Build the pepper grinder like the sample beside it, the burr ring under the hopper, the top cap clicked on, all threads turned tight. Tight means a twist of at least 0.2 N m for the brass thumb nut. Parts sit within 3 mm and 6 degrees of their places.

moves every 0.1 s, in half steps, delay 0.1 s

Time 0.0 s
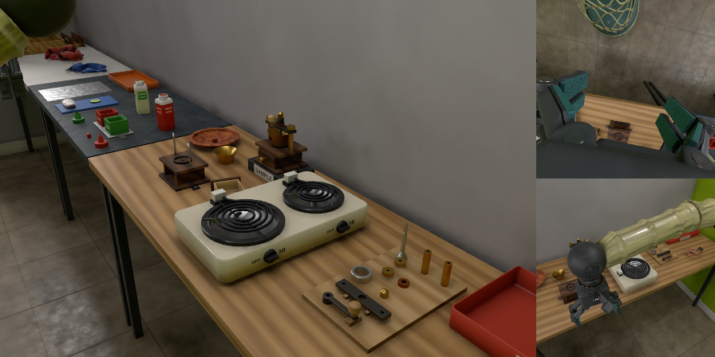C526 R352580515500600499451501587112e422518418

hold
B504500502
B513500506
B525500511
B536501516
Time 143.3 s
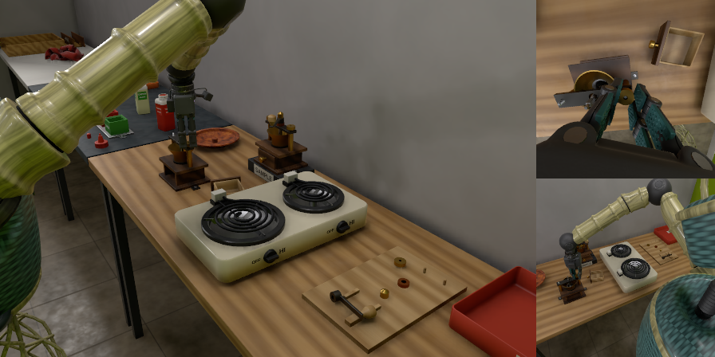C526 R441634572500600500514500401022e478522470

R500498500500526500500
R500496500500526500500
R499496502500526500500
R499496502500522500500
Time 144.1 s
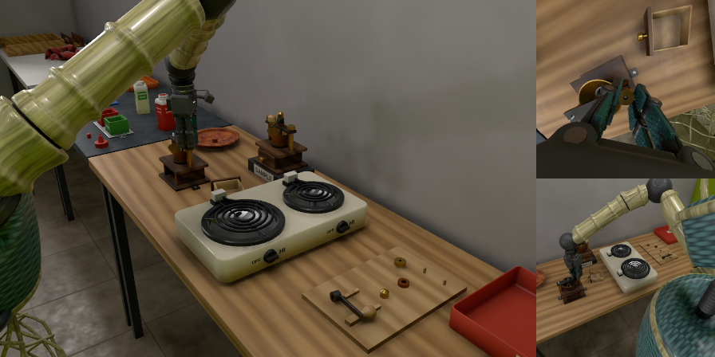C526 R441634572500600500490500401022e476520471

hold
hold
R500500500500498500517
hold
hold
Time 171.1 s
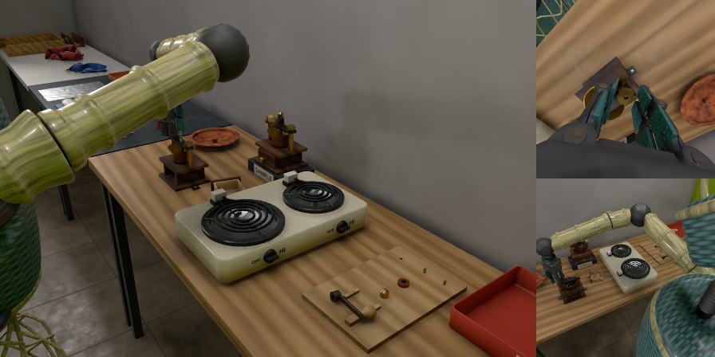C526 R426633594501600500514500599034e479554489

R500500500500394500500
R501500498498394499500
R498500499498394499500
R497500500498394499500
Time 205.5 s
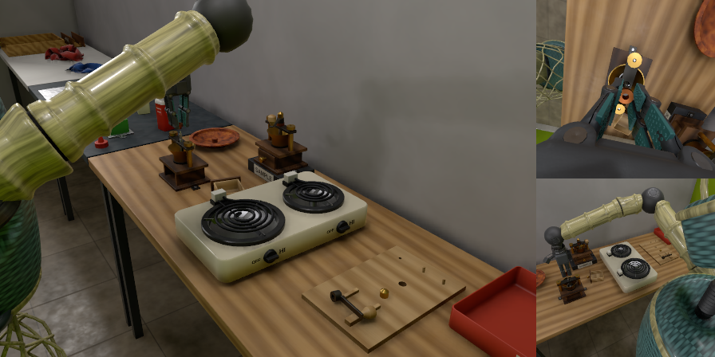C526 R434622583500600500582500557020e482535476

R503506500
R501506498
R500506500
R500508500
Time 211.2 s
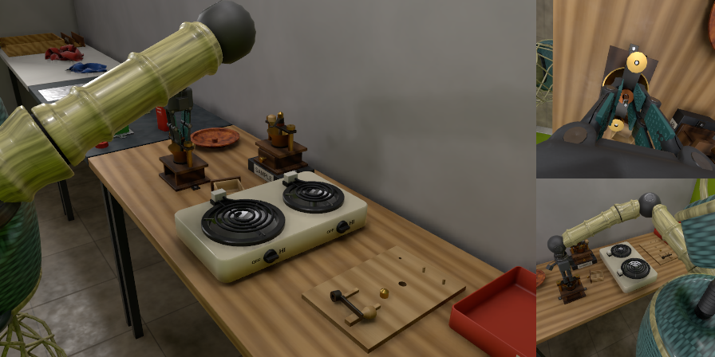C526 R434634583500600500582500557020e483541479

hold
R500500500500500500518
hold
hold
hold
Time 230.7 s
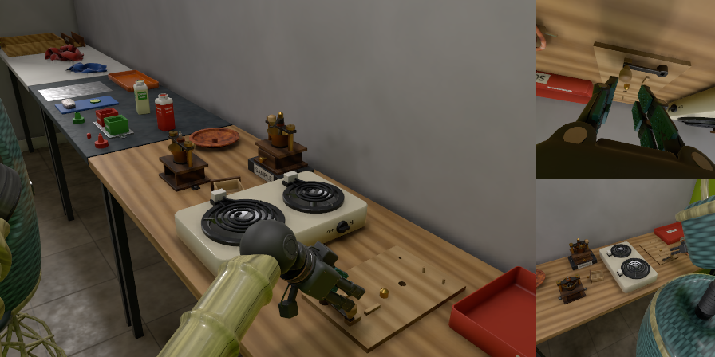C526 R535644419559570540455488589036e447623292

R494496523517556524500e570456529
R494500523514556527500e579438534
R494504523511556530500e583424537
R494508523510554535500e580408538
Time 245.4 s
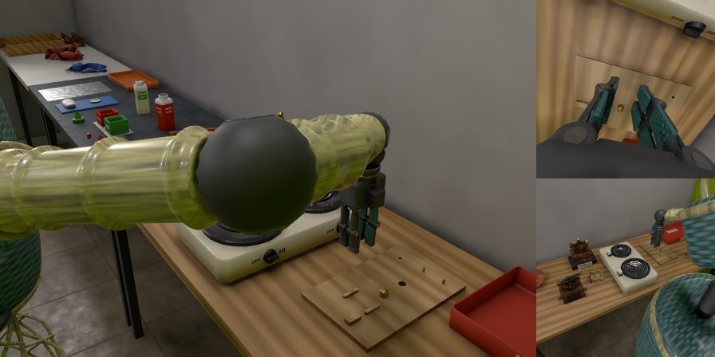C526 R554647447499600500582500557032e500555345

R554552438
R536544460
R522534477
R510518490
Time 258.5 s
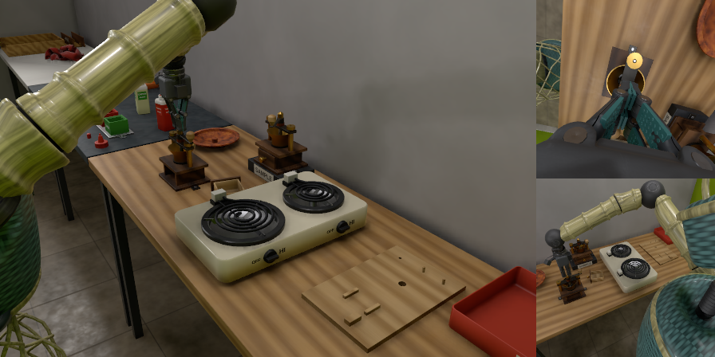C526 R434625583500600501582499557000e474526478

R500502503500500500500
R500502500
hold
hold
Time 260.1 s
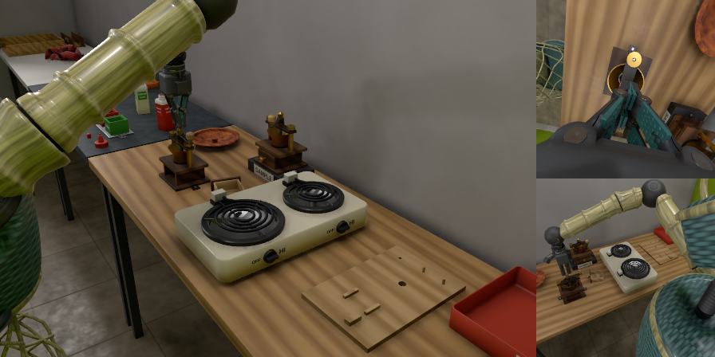C526 R436620582500600500583500555010e476523474

R589478467500522500500
R602510465500524500500
R600544463498526499500
R579578470498520499500e529526480
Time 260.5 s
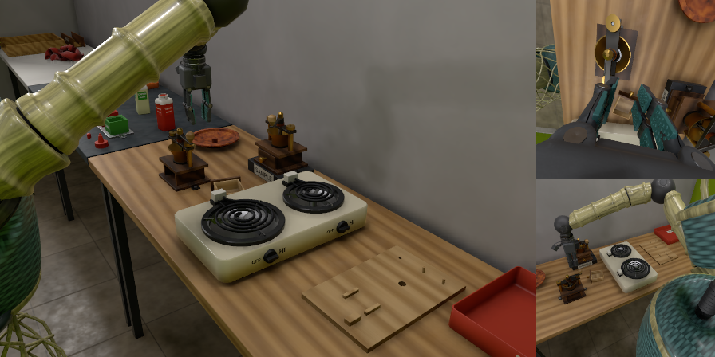C526 R455619575500600500591500540034e484524463

R556598479498514499500
R532604490498508499500
R518594494501504498500
R508574496501502498500
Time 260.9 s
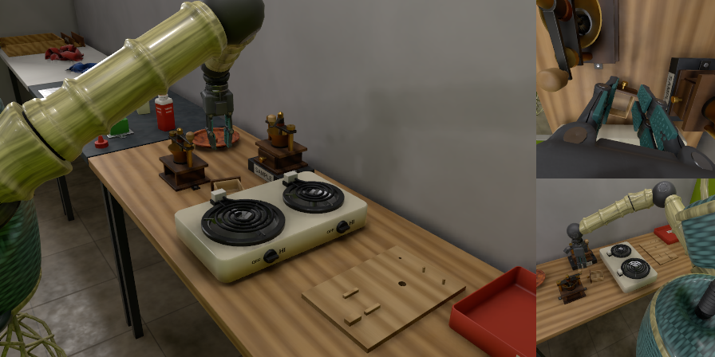C526 R467642571500600500595500531034e488533464

R501550498
R499524502
hold
hold
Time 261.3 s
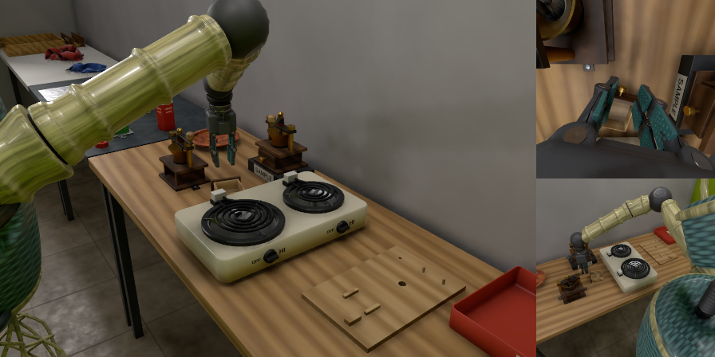C526 R467648571500600500595500531034e489536466

hold
hold
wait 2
R496518499
R493540502
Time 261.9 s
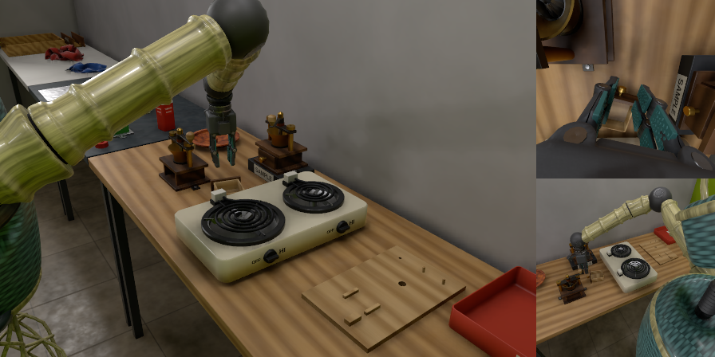C526 R467648571500600500595500531034e489537466

R493554502
R496556502
R498548499
R500536500
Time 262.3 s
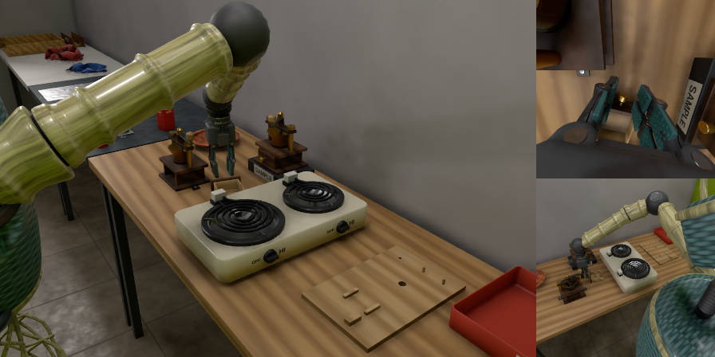C526 R466660571500600499595500531034e490543470

R502526501
R500520500
hold
R500502500
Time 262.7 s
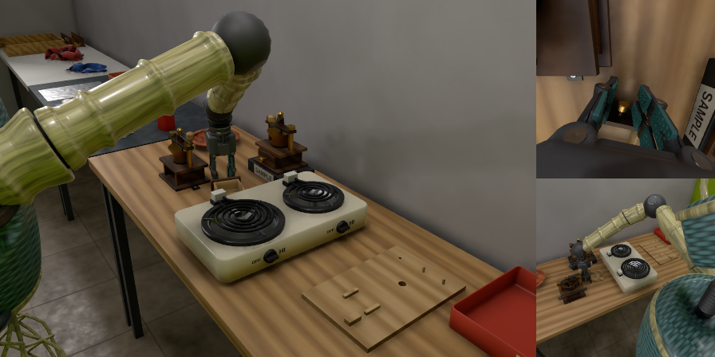C526 R466665571500600500595500531034e490545471

hold
hold
hold
R497498500500500500466
hold
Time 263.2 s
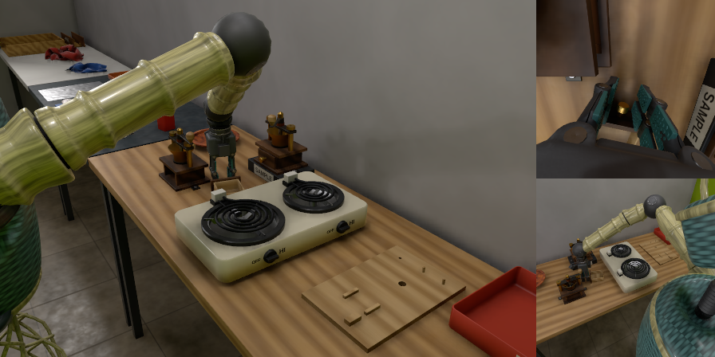C526 R466665571500600500595500531034e490545471

R500500500
hold
hold
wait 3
R509476505500498500500
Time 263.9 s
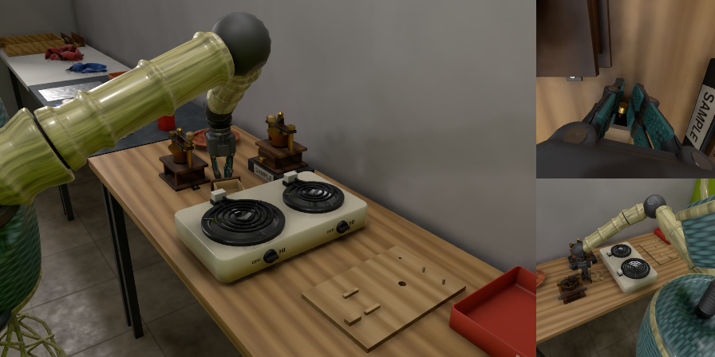C526 R466665571500600500595500531016e490545471

R518448510e499476486
R523418506500494500500e499462476
R518402497500488500500e502456466
R505396478500476500500e507452454
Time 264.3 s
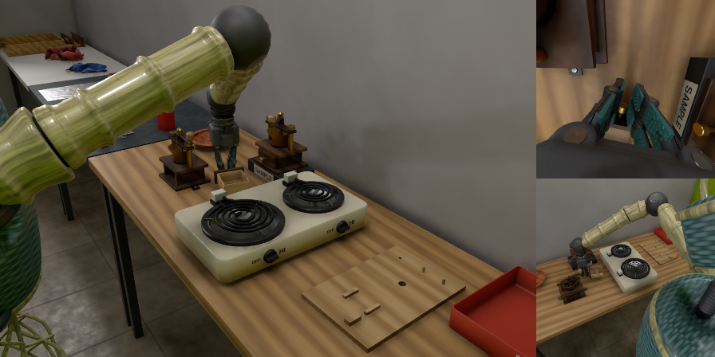C526 R470653572500600500594500534016e490538466

R485406459499464502500e509452445
R463424441499454502500e511456439
R445442429498446499500e511464439
R432462426498440499500e512474445
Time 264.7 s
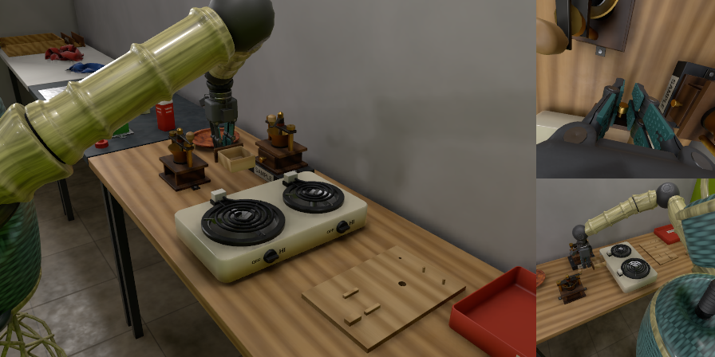C526 R463633560500600501577499564016e492528453

R425478428497436500500
R418490433497436500500
R414500437497436500500
R414508444499436502500
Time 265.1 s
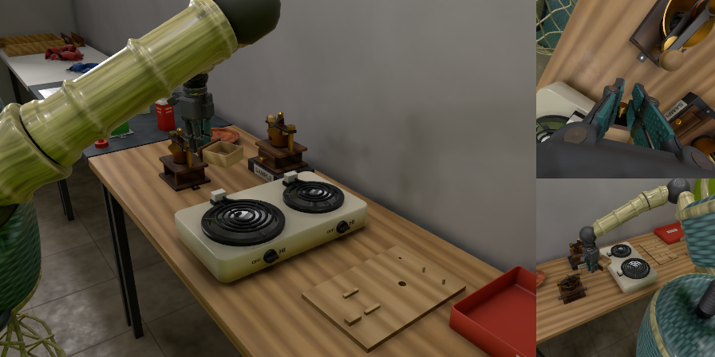C526 R447630545501600500539499592016e494526445

R411514450499436502500
R409522459500436500500
R407526468500436500500
R407530478498436499500
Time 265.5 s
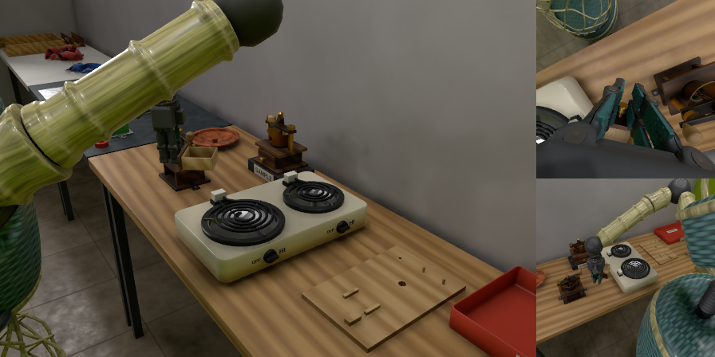C526 R430633537500600501498499600016e494528448

R408536489498438499500
R407546503500440500500
R408554520499444502500
R418560536500454500500
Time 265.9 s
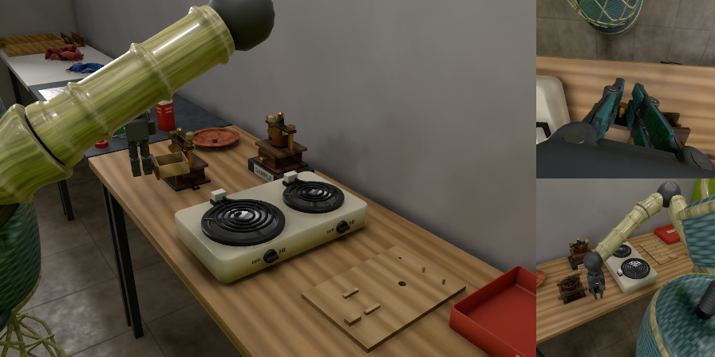C526 R408643536500600500449500586016e489534465

R431564552500466500500
R452566561502482501500
R471564564502494501500
R487550554
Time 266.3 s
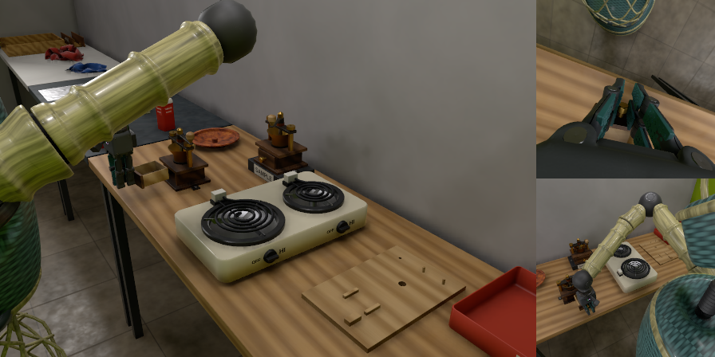C526 R397656547500600499435500576016e481545483

R497536539503500500500
R502518520
hold
hold
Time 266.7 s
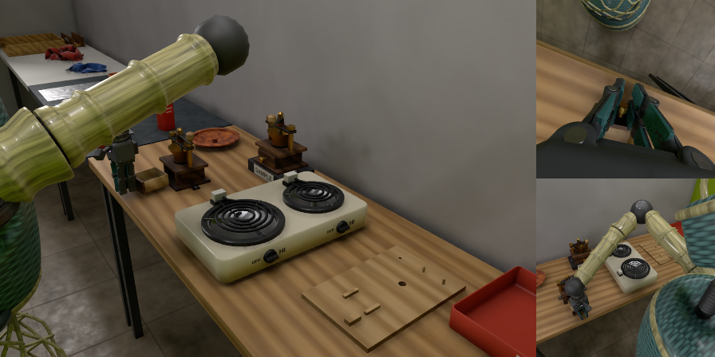C526 R396662554500600500435500576016e479549487

hold
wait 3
R502500501
R506500505
R509500508
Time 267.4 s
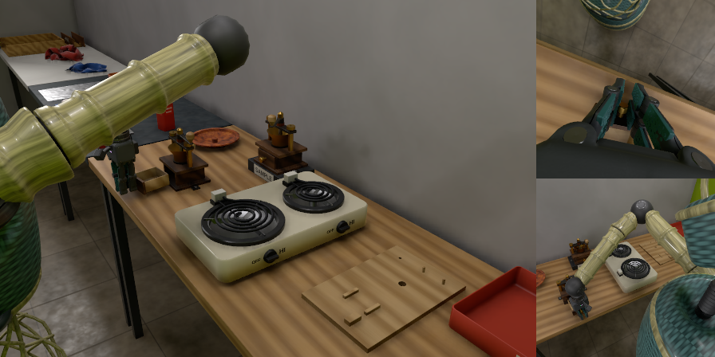C526 R396662554500600500435500576016e479549487

R509500508
R509500505
R509500505
R508500506
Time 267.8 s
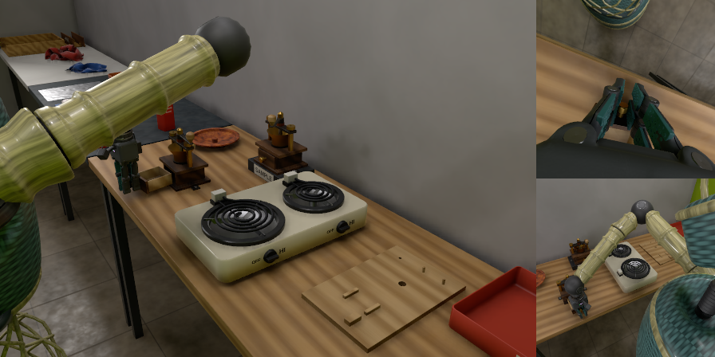C526 R399662555500600500435500576016e480549486

R508500506
R509500505
R509498502
R508498499
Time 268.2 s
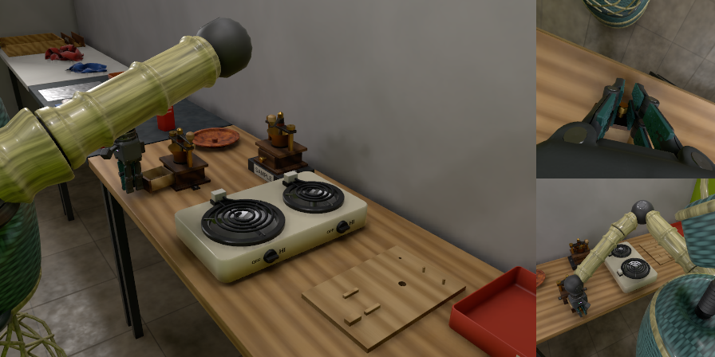C526 R401662557500600500435500576016e481550485

R507498498
R507500501
R507500504
R507500504
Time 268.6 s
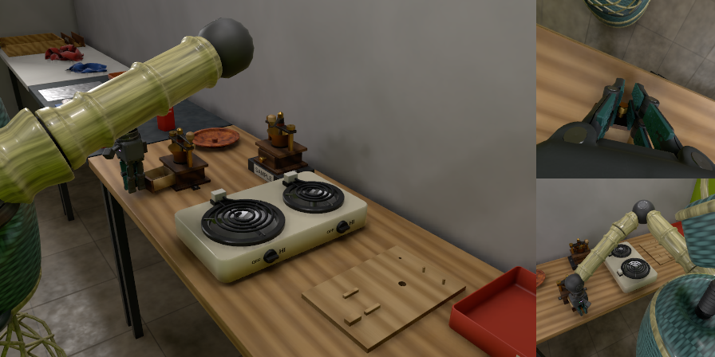C526 R402662557500600500435500576016e482550484

R507498504
R505498504
hold
hold
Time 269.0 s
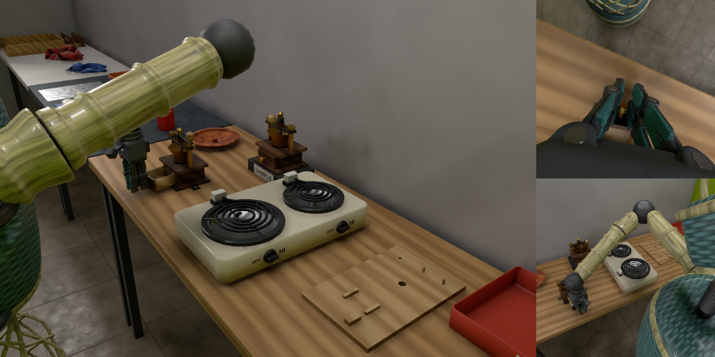C526 R403662557500600500435499576016e482550484

hold
R503500518501512498500
R509500533501520498500
R518500535500516500500
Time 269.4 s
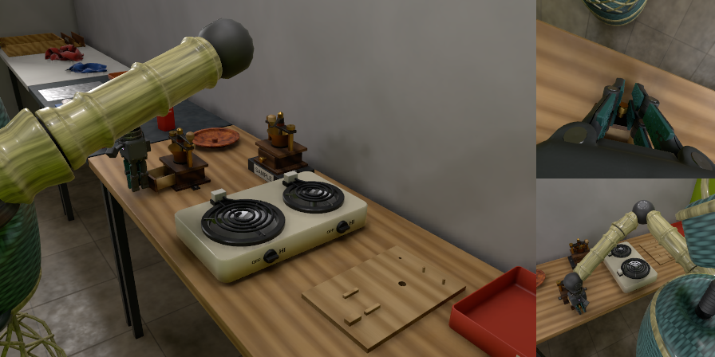C526 R404662561500600501441500581016e481550486

R527502530500508500500
R535500526
R535500524
R533500522
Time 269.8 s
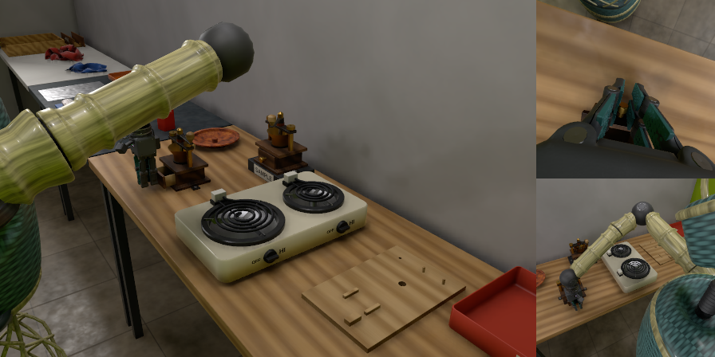C526 R412663568500600500444500583016e482552485

R529502519
R517502511
R505502504
hold
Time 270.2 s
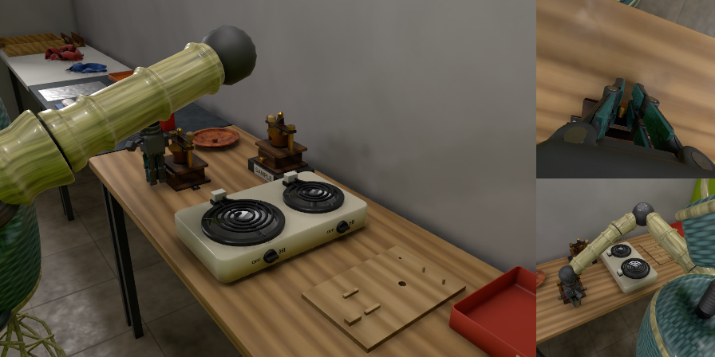C526 R415663570500600501444500583016e483553485

R500502500
hold
R503502503
R505502504
R507502504
R507502504
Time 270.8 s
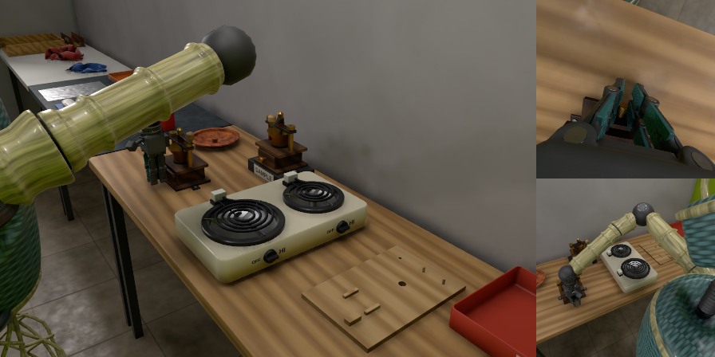C526 R415663570500600501444500583016e483553485

R506502505
R506502505
R500500500
R500502500
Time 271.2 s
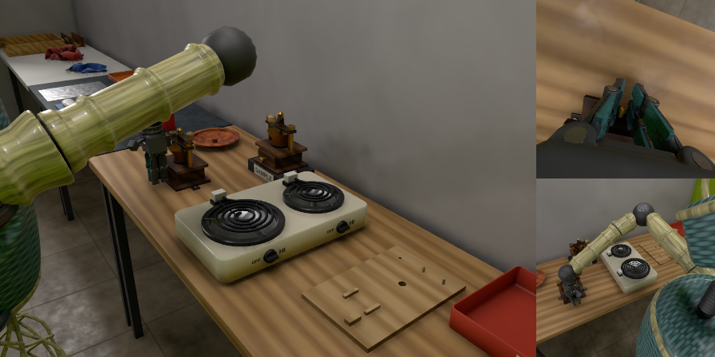C526 R416663570500600500444500583016e483554485

hold
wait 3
R502502501
R505502504
R506502505
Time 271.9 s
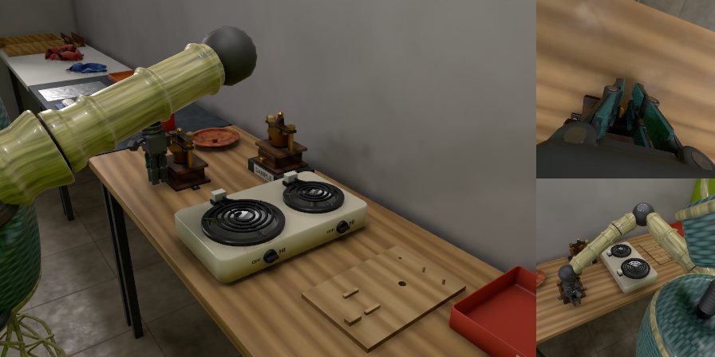C526 R416663570500600501444500583016e483554485

R508502506
hold
R502502501
hold
hold
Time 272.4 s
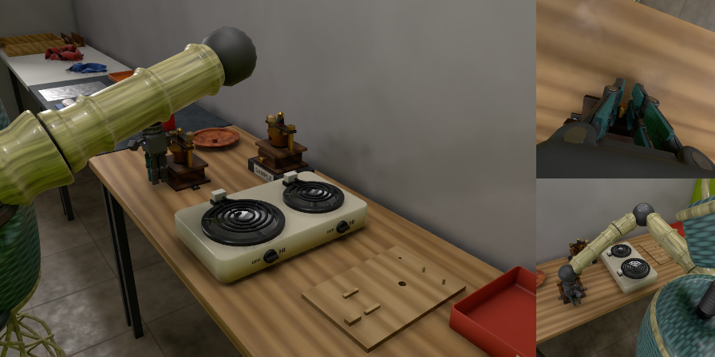C526 R416663570500600500444500583016e483553485

hold
hold
hold
R500500500
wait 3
R500500500500500500520
